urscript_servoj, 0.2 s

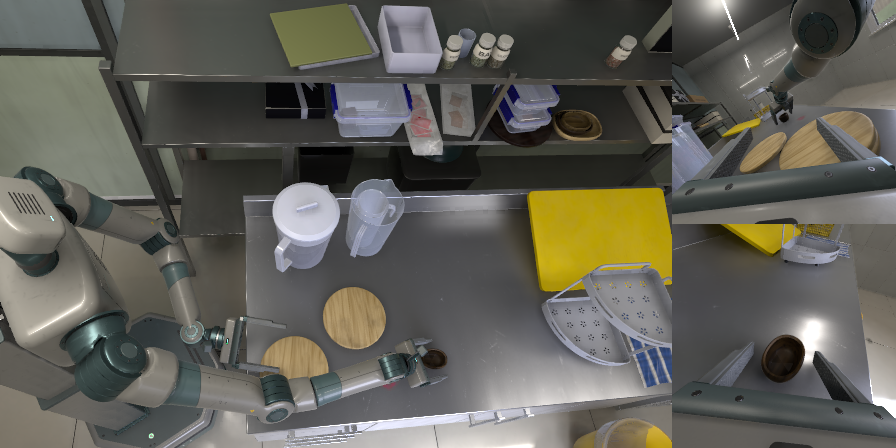R joints 38 28 -2 49 -156 39 -2, 843 -602 25, 74 -21 -64, -27 -96 0, 109. L joints 31 -1 -100 93 118 59 67, 429 -313 106, 74 -67 3, -60 -68 -42, 118. Torso joints 788. Camera 249 -605 1523, 35 34 -87, 82 -56 11
servoj([0.6593, 0.4851, -0.0268, 0.8592, -2.7218, 0.6852, -0.0348]) # right
rq_move(37) # right
servoj([0.5376, -0.0253, -1.7465, 1.6318, 2.0553, 1.0256, 1.1738]) # left
rq_move(19) # left
set_torso([0.788])

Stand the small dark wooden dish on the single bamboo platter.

servoj([0.6713, 0.4813, -0.0309, 0.8248, -2.7199, 0.6614, -0.0442]) # right
servoj([0.5372, -0.0242, -1.7466, 1.6358, 2.0561, 1.0266, 1.1709]) # left
